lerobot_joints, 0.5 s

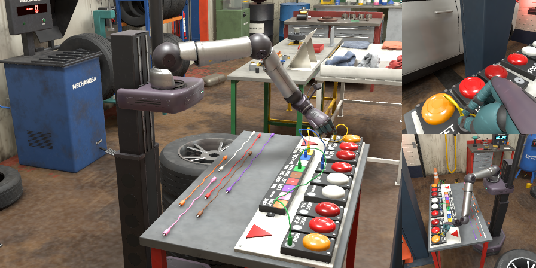R joints -31 86 31 59 69 -64 -3, 632 401 73, 54 33 -78, 57 -82 6, 0, tips 18 36 126, 17 52 126, 7 44 65, -10 41 58, -21 40 52. Torso joints 878. Base. Camera 877 -1640 764, -37 87 -33, 92 38 -2
{"j1.pos": -31.4, "j2.pos": 85.6, "j3.pos": 31.3, "j4.pos": 59.2, "j5.pos": 69.5, "j6.pos": -63.6, "j7.pos": -2.6, "grip.pos": 0, "thumb_x.pos": 17.8, "thumb_y.pos": 36.2, "thumb_z.pos": 125.6, "index_x.pos": 16.9, "index_y.pos": 51.7, "index_z.pos": 125.7, "middle_x.pos": 6.5, "middle_y.pos": 43.8, "middle_z.pos": 64.6, "ring_x.pos": -9.9, "ring_y.pos": 40.6, "ring_z.pos": 57.6, "little_x.pos": -21.4, "little_y.pos": 40.3, "little_z.pos": 51.9, "t1.pos": 877.7, "forward.pos": 0.0, "left.pos": 0.0, "turn_left.pos": 0.0}

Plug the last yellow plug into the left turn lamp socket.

{"j1.pos": -31.7, "j2.pos": 86.6, "j3.pos": 31.2, "j4.pos": 58.3, "j5.pos": 69.9, "j6.pos": -63.4, "j7.pos": -3.3, "grip.pos": 0, "thumb_x.pos": 16.2, "thumb_y.pos": 47.2, "thumb_z.pos": 122.4, "index_x.pos": 18.2, "index_y.pos": 43.5, "index_z.pos": 123.0, "middle_x.pos": 6.5, "middle_y.pos": 43.5, "middle_z.pos": 67.7, "ring_x.pos": -9.8, "ring_y.pos": 41.9, "ring_z.pos": 59.7, "little_x.pos": -20.7, "little_y.pos": 40.0, "little_z.pos": 54.6, "t1.pos": 876.7, "forward.pos": -0.1, "left.pos": 0.1, "turn_left.pos": 0.0}
